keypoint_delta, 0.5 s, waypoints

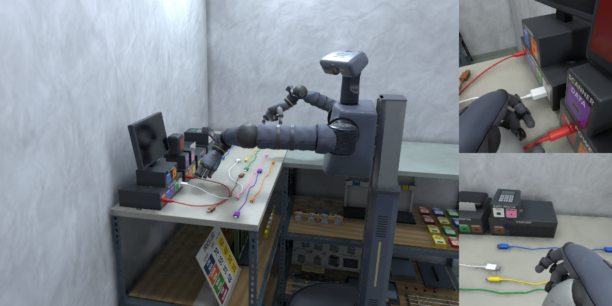R 214 457 2044, -27 86 -42, -84 0 55, 51, tips 15 0 125, 15 89 125, 6 43 74, -10 40 66, -21 39 60. L -140 601 1654, -49 86 13, 25 0 97, 15, tips 17 -26 106, 17 -68 108, 7 -44 74, -10 -40 66, -21 -39 60. Base. Camera 636, 0 29 96, 100 0 0

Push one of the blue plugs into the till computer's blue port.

R426537507490500513532499474t500521500i500484500m500500499r500500499l500500500 L552444419529500534504500536t500500500i500500500m500500500r500500500l500500500 B500500500
